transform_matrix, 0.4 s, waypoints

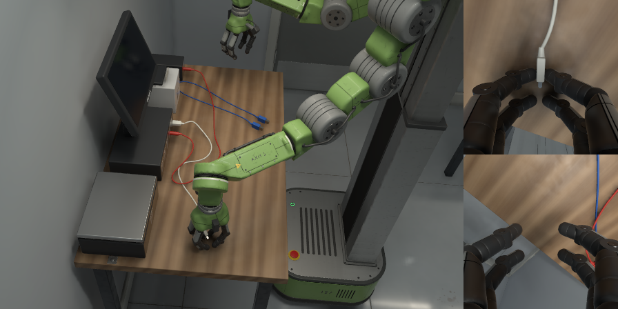R 436 -259 126, 0 0 -100, 70 71 0, 41, tips 19 -29 147, 18 29 146, -18 29 146, -18 -29 146. L 465 453 16, 0 0 -100, -90 -44 0, 7, tips 18 11 147, 18 -12 147, -18 -12 146, -18 10 147. Base. Camera 419 1145 1086, 0 -69 -73, -100 -7 6
right matrix: -0.713 0.701 -0.004 0.436 0.701 0.713 0.000 -0.259 0.003 -0.003 -1.000 0.126; gripper: 0.041; thumb: 0.019 -0.029 0.147; index: 0.018 0.029 0.146; middle: -0.018 0.029 0.146; ring: -0.018 -0.029 0.146
left matrix: 0.436 -0.900 0.000 0.465 -0.900 -0.436 -0.005 0.453 0.004 0.002 -1.000 0.016; gripper: 0.007; thumb: 0.018 0.011 0.147; index: 0.018 -0.012 0.147; middle: -0.018 -0.012 0.146; ring: -0.018 0.010 0.147
base: 0.000 0.000 0.000

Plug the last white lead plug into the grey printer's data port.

right matrix: -0.713 0.701 -0.005 0.436 0.701 0.713 0.000 -0.259 0.003 -0.003 -1.000 0.126; gripper: 0.042; thumb: 0.019 -0.028 0.147
left matrix: 0.444 -0.896 -0.007 0.465 -0.896 -0.444 0.005 0.453 -0.007 0.004 -1.000 0.016; thumb: 0.018 0.012 0.147; index: 0.018 -0.012 0.146; middle: -0.018 -0.005 0.147; ring: -0.018 0.004 0.147
base: 0.000 0.000 0.001
